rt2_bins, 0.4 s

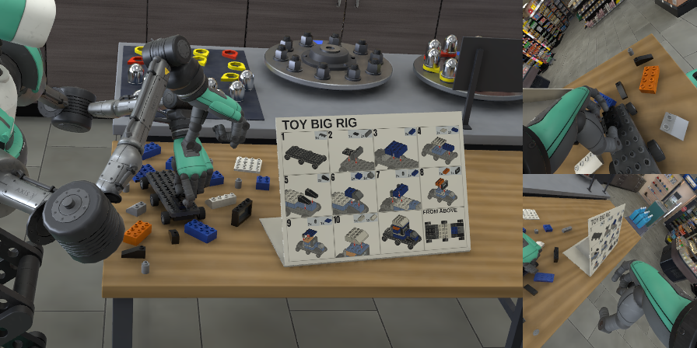R 500 -130 285, 0 0 -100, 96 28 0, 36, tips 15 12 112, 15 82 114, 6 43 74, -10 40 66, -21 39 59. L 465 103 43, -1 1 -100, -24 97 1, 20, tips 17 -23 107, 17 -70 108, 6 -45 63, -10 -43 56, -22 -41 51. Base. Camera 333 -1534 969, 16 88 -46, 99 -13 8

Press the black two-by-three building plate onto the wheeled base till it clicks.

0 128 128 128 128 128 128 157 128 128 128 128 128 128 128 128 128 128 128 128 128 128 128 127 128 125 128 128 128 242 128 128 128 128 128 128 128 128 128 128 128 128 128 128 128 128 128 128
